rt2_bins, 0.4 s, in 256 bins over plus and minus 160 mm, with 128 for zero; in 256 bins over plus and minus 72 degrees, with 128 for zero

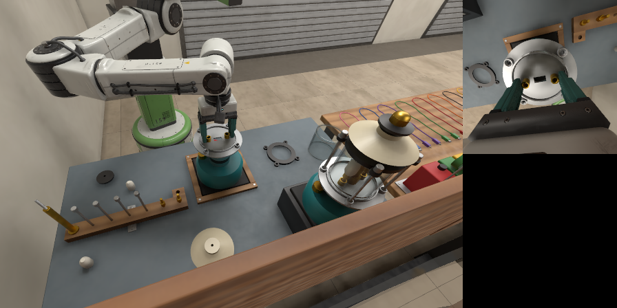R 703 -17 198, 0 0 -100, -29 -96 0, 73. Base. Camera 1107 -257 637, -54 39 -75, 55 83 4

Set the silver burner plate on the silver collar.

0 125 132 116 128 128 130 77 128 128 128
